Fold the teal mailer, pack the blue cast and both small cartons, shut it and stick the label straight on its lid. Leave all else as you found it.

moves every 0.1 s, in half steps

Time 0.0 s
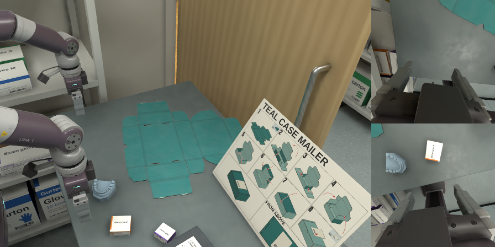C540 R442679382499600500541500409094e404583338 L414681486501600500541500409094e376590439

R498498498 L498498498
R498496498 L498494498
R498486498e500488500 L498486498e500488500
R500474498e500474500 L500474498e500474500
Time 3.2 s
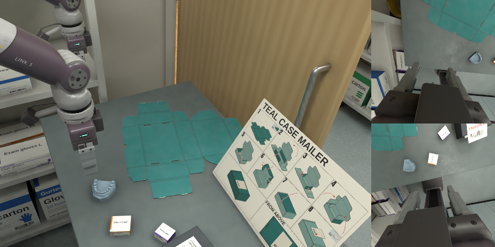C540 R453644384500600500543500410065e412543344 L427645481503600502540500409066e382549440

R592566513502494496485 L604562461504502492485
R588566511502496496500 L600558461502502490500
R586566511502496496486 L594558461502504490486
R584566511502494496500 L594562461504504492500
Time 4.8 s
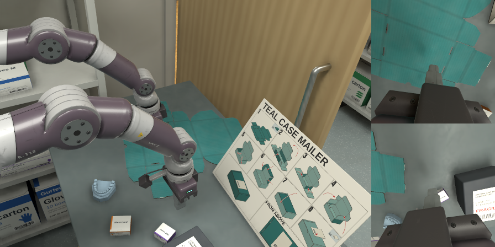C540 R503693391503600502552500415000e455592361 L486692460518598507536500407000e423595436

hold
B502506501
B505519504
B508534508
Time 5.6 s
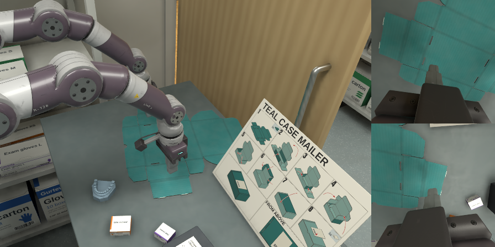C540 R496693427503600502556500417000e449592391 L475692494518598507540500408000e414595464

B510543509
B507531507
B504517504
hold
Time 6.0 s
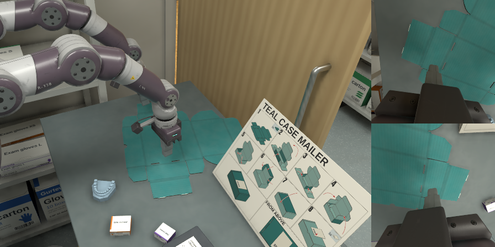C540 R493693441504600502557500418000e446592407 L471692508518598507541499409000e409595479

hold
hold
hold
hold
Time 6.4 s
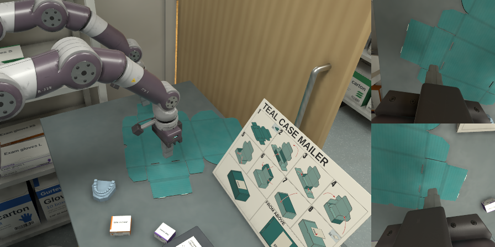C540 R493693439503600503557500418000e446592407 L471692506517598508541500409000e409595479

hold
hold
hold
R498550498 L498550496
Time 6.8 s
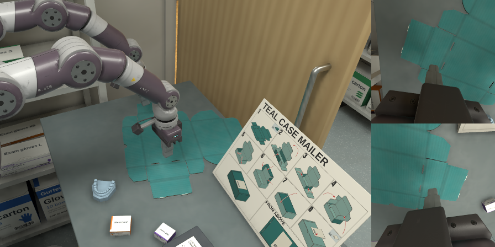C540 R493694440504600503557500418000e446592407 L471693507518598508541500409000e409595479

R500594498 L498594496500500502500
R500574500498500502500 L498574498
R500524500 L500524500
hold
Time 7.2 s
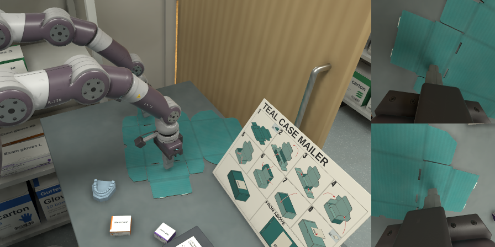C540 R493707440502600501557500418000e448603408 L472706507516598508541500409000e411606480

hold
hold
hold
R500514500502502498500 L500510502
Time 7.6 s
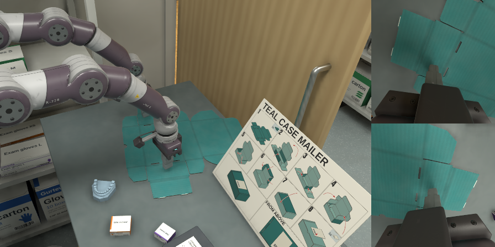C540 R493707440503600502557500418000e448603408 L471706507516598508541500409000e411606480

R500526498 L502520502
R500524498 L500520500
R498514500 L498512500
R498510500 L498508500
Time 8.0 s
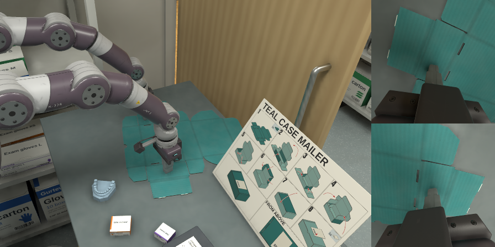C540 R493712440503600503556500417000e448607408 L472709507516598508541500409000e412610480

R498508498 L496510498
R498506498 L496512498498500500500
hold
hold
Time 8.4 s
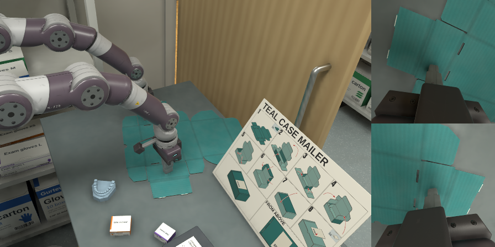C540 R493712440503600503556500417000e448608408 L472709507517598507541499409000e412611480

R496506494 L482510490498502506500
R494508490498500502500 L468508480496502512500
R492508486 L458510471492502518500
R490508484498502504500 L458510469492502518500
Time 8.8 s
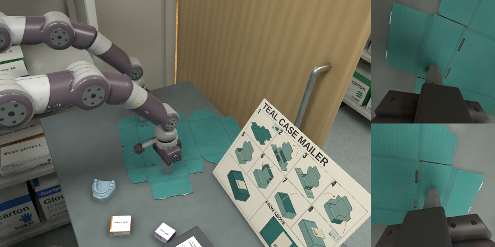C540 R493712439503600502556500417000e449607408 L467710504509600504540500408000e412609480

R490508482496502504500 L458510469492500518500
R490508484 L456508469494500516500
R490508484498502502500 L458508471496502510500
R488508484 L462506472
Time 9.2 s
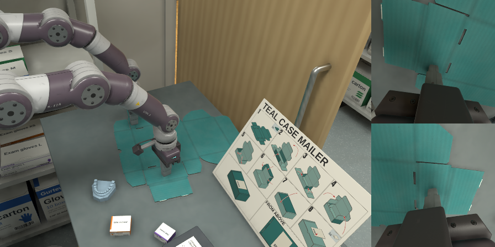C540 R492712437501600501555500417000e449607407 L460710499501600501539500408000e412606478

R488508484 L462506472498502504500
R488508484 L464506472498504502500
R486508484 L462506472
R488508486 L464506474500502502500
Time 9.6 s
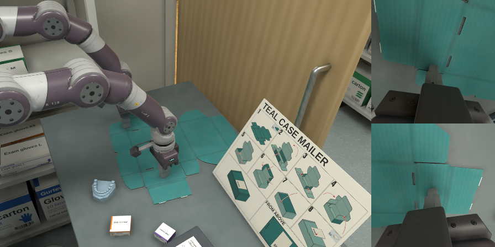C540 R490712434501600501555500417000e449605407 L453710493501600500537500407000e411600477

R490508488 L476506482
R492506492 L488502490
R494490494 L494486496
R502472496500502498500 L502470504500500500500
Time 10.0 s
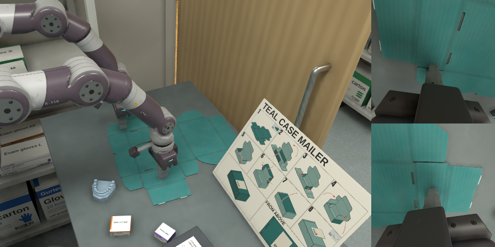C540 R490711433501600500555500416000e449603406 L451709492500600500537500407000e410598476

R536470500508506488500 L534472534506496486500
R568486503514508476500 L563488565510494474500
R584496505516508470500 L577496579514492470500
R590498505518508470500 L581498583514490468500
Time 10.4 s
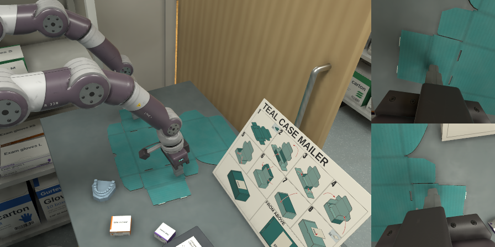C540 R505708434518598510550500413000e450602403 L465706506518598508542500409000e409600479

R588496505518508470500 L581498583514492466500
R580494503516508470500 L573496575514492468500
R550494501510506480500 L543494547510494480500
hold
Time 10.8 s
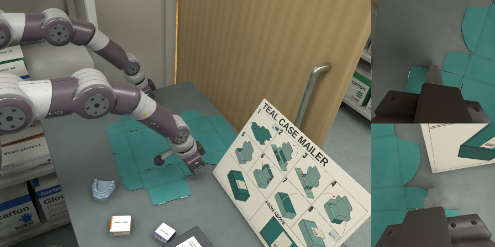C540 R519708435534592518546500411000e453607400 L477706519533593517546500411000e409608484

L500496502
L498498500502500498500
hold
hold
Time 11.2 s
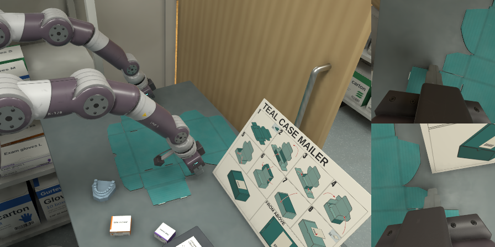C540 R519708435534592518546500411000e453607400 L477706519534592517546500411000e409608484

L498498498
hold
hold
R496496498
hold
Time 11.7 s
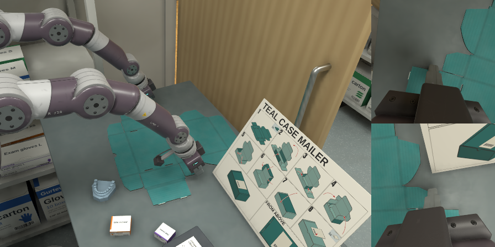C540 R518708435534592518546500411000e453607400 L477706519534592518546500411000e409608484

hold
R498498500
hold
R498500498502504494500 L508500500502504496500
R496504494504510486500 L526504504506508488500
R496504494506514482500 L538506506508512482500
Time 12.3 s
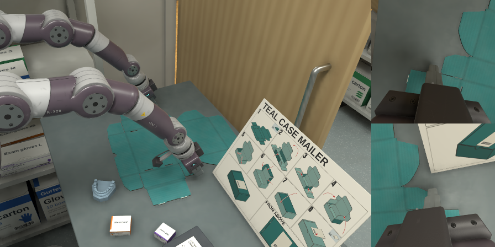C540 R518708435539590518543499409000e452606400 L480706519538591518543500410000e409610484

R496506496508514480500 L542506505508516480500
R496506496508510484500 L532506502506512482500
R494508498 L512508502
R496510498 L500508500
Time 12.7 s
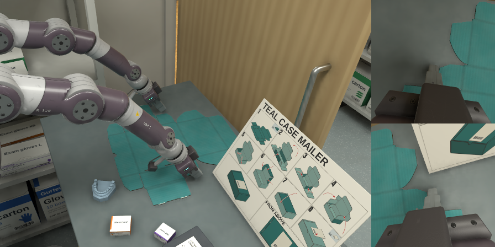C540 R518710434549585519536500407000e447610399 L487708520549585519536500407000e409616484

R498512498 L498510498
R498508498 L498508498
hold
hold
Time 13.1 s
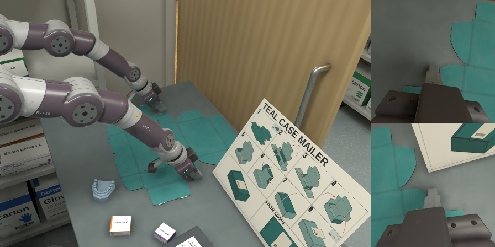C540 R518711434550585519536500407000e447612399 L487709520550585519536500407000e409617484

R498502500 L500504498
R496500502 L500502496
R494500510 L502500488
R492498516 L506498480
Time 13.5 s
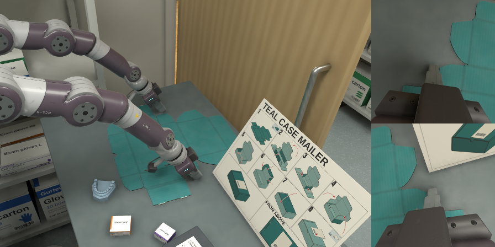C540 R517711435549585519536500407000e446612400 L487709519549585519536500407000e410617483

R492486514 L504486484
R494472508 L502472490
R492460512 L502462484
R488458516 L504460478
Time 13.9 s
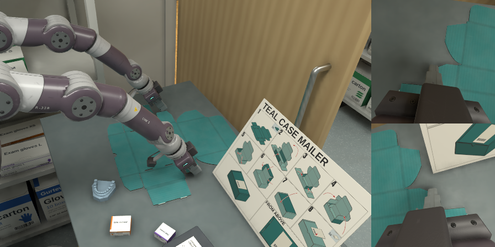C540 R517707437549585518536499407000e445608401 L488704517549585519536500407000e410612482

R486462524 L506462474
R486466530 L508468468
R484472534 L512474464
R484480536 L512480462
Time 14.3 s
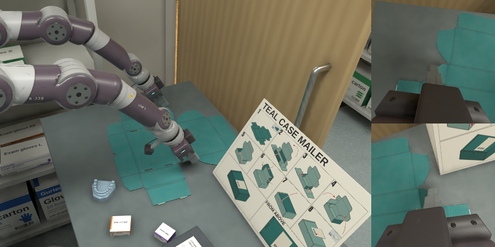C540 R514699442550585518536499407000e443602403 L490696512549585519536500407000e411605479

R482488538 L514488460
R484498538 L514498460
R484508538 L514508460500502500500
R484516538 L515518458
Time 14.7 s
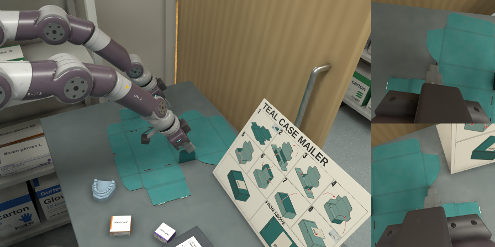C540 R511697450549585519536500407000e441603407 L493695504549585519536500407000e413604474

R486518540 L516516460
R482518536 L512516460
R484524530 L508524466
R486532526 L506534470
